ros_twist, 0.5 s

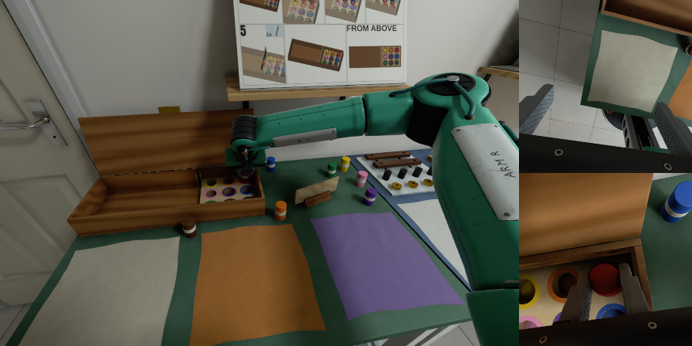R 695 -86 62, 50 -3 -86, -5 -100 0, 30. L 481 345 358, 0 0 -100, 0 -100 0, 110. Base. Head -12 36. Camera 140 -17 462, 79 -17 -59, -21 -98 0

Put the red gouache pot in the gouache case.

right_twist: {linear: {x: -0.002, y: -0.001, z: -0.035}, angular: {x: 0.00, y: 0.00, z: 0.00}}
right_gripper: {position: 0.020}
left_twist: {linear: {x: 0.000, y: 0.000, z: 0.000}, angular: {x: 0.00, y: 0.00, z: 0.00}}
left_gripper: {position: 0.110}
cmd_vel: {linear: {x: 0.000, y: 0.000}, angular: {z: 0.000}}
head: {pan: 0.00, tilt: 0.00}
